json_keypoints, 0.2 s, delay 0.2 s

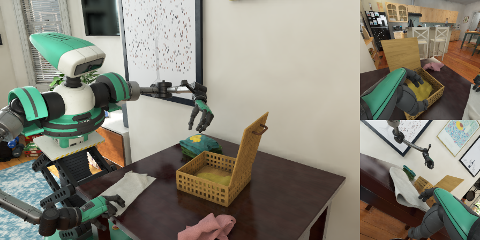R 519 -148 725, 10 61 -79, 10 78 62, 80, tips 15 -1 124, 24 95 125, 6 95 125, -10 40 66, -21 39 60. L 565 269 941, 0 -63 -78, -97 18 -14, 40, tips 15 -19 124, 24 -74 125, 6 -74 125, -10 -40 66, -21 -39 60. Camera 1264 -603 1352, -63 71 -32, 75 66 -3
{"right": {"points": [507.8, -221.0, 819.3, 514.5, -187.3, 693.8, 524.3, -108.7, 755.7], "thumb": [14.5, -0.6, 124.5], "index": [24.0, 94.7, 124.9], "middle": [6.4, 95.1, 125.1], "ring": [-9.6, 40.2, 66.0], "little": [-20.9, 38.7, 59.8]}, "left": {"points": [564.8, 344.2, 1034.7, 535.4, 274.4, 936.9, 594.0, 263.8, 945.3], "thumb": [14.8, -19.2, 123.9], "index": [24.1, -74.5, 125.3], "middle": [6.2, -74.1, 125.1], "ring": [-9.9, -40.1, 65.9], "little": [-21.0, -38.9, 59.9]}}

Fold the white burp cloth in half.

{"right": {"points": [506.7, -233.4, 818.1, 513.3, -199.7, 692.7, 523.1, -121.6, 754.1], "thumb": [13.8, -0.4, 124.5], "index": [23.0, 94.1, 125.9], "middle": [6.3, 93.9, 125.2], "ring": [-9.6, 40.3, 65.9], "little": [-20.7, 38.6, 59.8]}, "left": {"points": [564.9, 344.2, 1034.6, 535.6, 274.3, 936.9, 594.0, 263.8, 945.2], "thumb": [14.9, -19.0, 123.9], "index": [24.1, -74.6, 125.3], "middle": [6.2, -74.1, 125.0], "ring": [-10.0, -40.1, 65.7], "little": [-20.7, -38.9, 60.0]}}
